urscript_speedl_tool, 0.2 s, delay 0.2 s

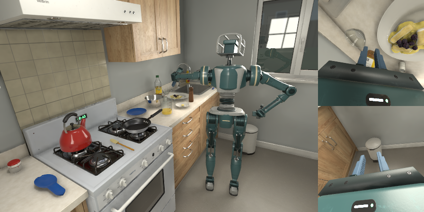R 966 778 1758, 32 42 85, 93 2 -36, 34. L 141 532 2250, -44 89 13, 20 24 -95, 21. Base. Camera 1574, -2 33 94, 100 6 0

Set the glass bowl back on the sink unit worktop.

speedl(in_tool([0.000, 0.000, 0.000, 0.00, 0.00, 0.00]), a=5) # right
rq_move(176) # right
speedl(in_tool([0.028, 0.031, -0.079, -0.16, 0.14, 0.04]), a=5) # left
rq_move(207) # left
set_base([0.000, 0.000, 0.00])
